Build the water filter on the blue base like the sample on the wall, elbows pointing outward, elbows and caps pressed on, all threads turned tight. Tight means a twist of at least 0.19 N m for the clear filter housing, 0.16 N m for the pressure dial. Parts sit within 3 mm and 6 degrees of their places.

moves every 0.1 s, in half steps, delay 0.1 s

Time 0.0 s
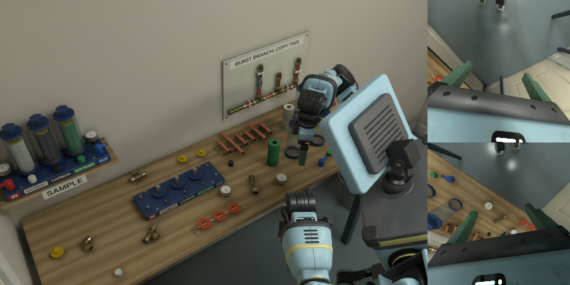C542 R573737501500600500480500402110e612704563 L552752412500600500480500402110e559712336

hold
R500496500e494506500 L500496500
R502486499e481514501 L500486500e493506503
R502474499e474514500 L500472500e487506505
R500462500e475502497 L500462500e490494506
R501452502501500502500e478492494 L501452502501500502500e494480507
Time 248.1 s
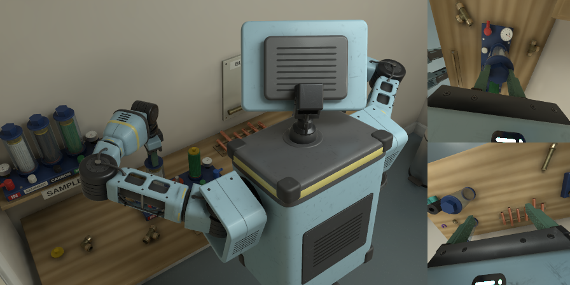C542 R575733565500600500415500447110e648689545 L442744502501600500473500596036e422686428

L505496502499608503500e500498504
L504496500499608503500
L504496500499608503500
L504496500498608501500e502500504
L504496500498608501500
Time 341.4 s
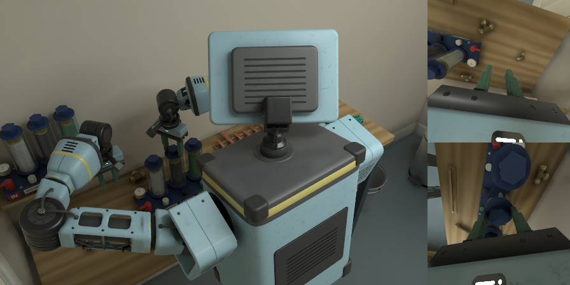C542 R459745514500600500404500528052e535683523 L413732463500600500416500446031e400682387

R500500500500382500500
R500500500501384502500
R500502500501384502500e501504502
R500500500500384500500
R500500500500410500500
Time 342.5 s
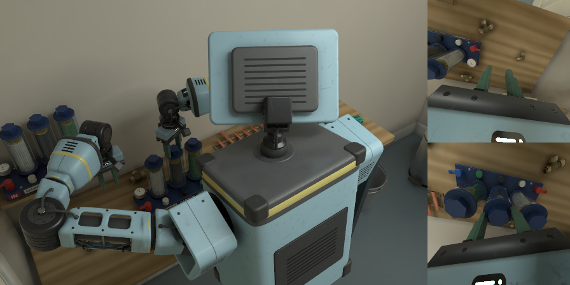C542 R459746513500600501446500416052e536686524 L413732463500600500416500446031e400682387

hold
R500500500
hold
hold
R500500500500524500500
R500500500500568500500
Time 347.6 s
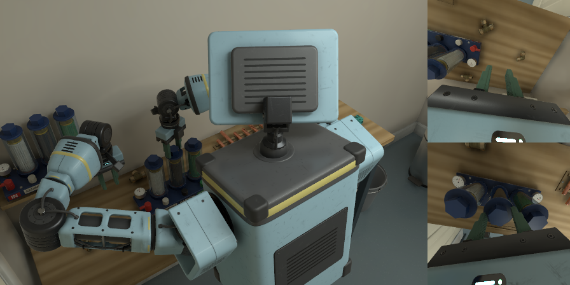C542 R459746513500600500544500590052e535677521 L413732463500600500416500446031e400682387

R500500500500382500500
R500500500501382502500e502508504
R500500500500384500500
R500500500500384500500
R500502500500384500500
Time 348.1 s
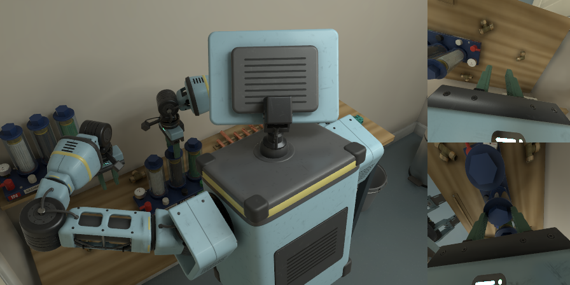C542 R459746513501600500433500574052e535682523 L413732463500600500416500446031e400682387

R501502502501384502500
R500500500500384500500
R500500500500384500500
R499500498500382500500e501504502
R500502500500382500500
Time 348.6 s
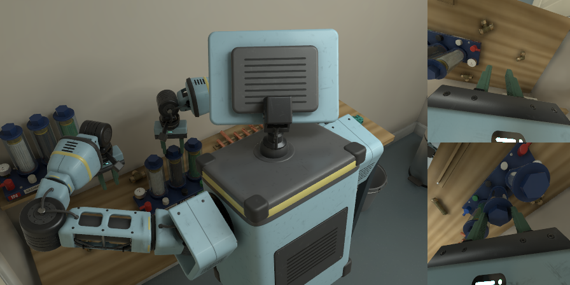C542 R459746514500600501403500474052e535685524 L413732463500600500416500446031e400682387

R500500500500384500500
R500500500500392500500
R500500500500432500500
R500500500500476500500
hold
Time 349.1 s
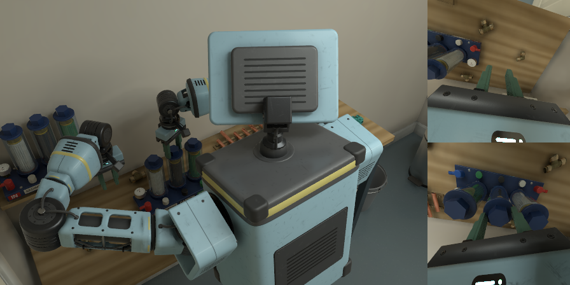C542 R459746514500600500446500416052e535686524 L413732463500600500416500446031e400682387

R500500500
R500500500500500500478
hold
hold
R500500500
R500500500500508500500
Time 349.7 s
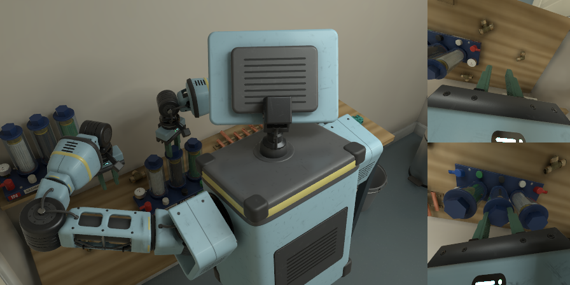C542 R459746514500600500446500416036e535686524 L413732463500600500416500446031e400682387

R500500500500544500493
R500500500500584500504
R500500500500604500500
R500500500500608500500e498486496
R500500500500608500500
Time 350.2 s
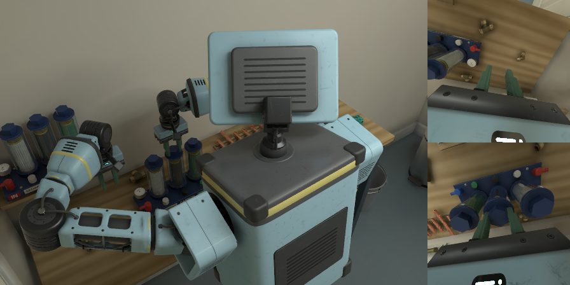C542 R459746514500600501407500463036e535685524 L413732463500600500416500446031e400682387

R500498500500608500500
R500498500499608498500
R500498500499608498500
R500498500499608498500
R500498500499608498500
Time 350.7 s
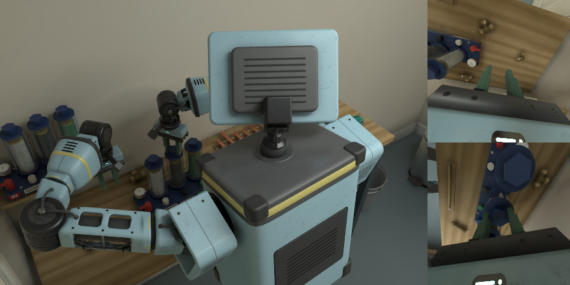C542 R459746514500600501419500559036e535682523 L413732463500600500416500446031e400682387

R500498500497608499500
R500498500497606499500e498482494
R500498500497608499500
R500496500497608499500
R500496500497608499500
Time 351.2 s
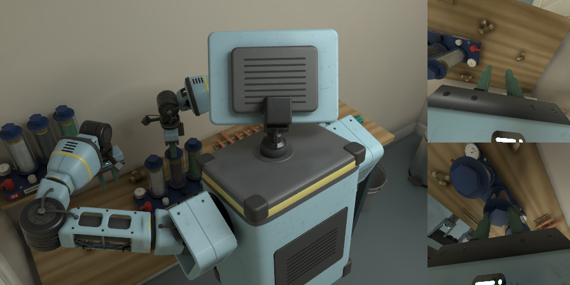C542 R459747514500600501507499600036e535678522 L413732463500600500416500446031e400682387

R499496498497608499500
R499496498498608501500
R499496498498606501500
R499496498498608501500
R499496498498608501500
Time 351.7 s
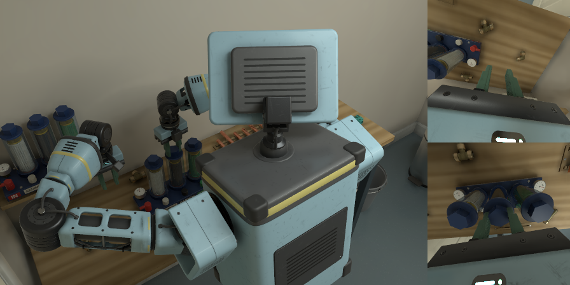C542 R459747514500600501588499548036e534675520 L413732463500600500416500446031e400682387

R497496499498608501500
R497494499498608501500
R497494499498606501500e499476487
R497494499498606501500
R497494499498608501500
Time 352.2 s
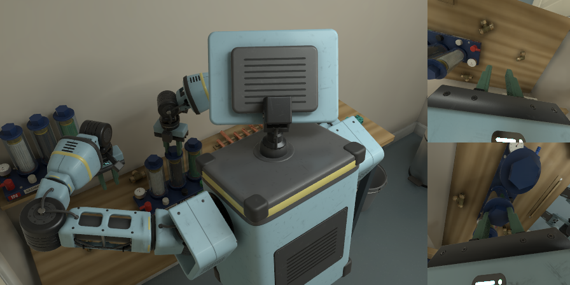C542 R460747514500600500587500452036e533670517 L413732463500600500416500446031e400682387

R497494499498600501500
R497494499499562503500
R497494499499524503500
hold
hold
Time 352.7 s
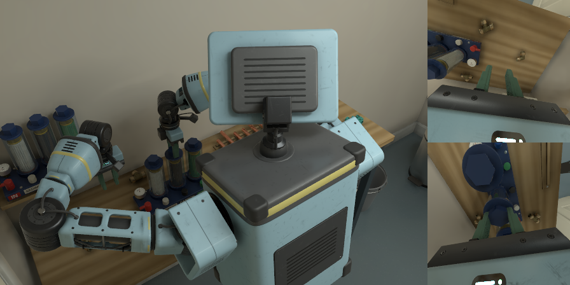C542 R460747514500600500546500411036e533668516 L413732463500600500416500446031e400682387

R497494499499498503516
hold
hold
hold
R500502500500492500500
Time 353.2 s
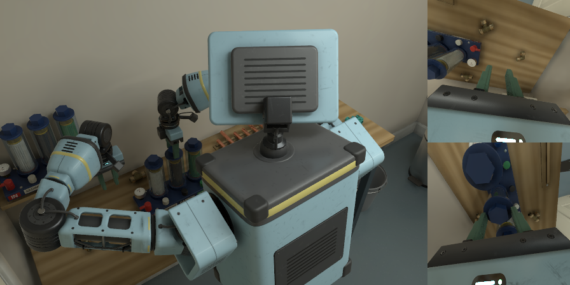C542 R459746513499600500546500411052e533667516 L413732463500600500416500446031e400682387

R500500500500456500500
R500500500500418500500
R501500502500400500500
R501500502502396499500
R502502499503394501500
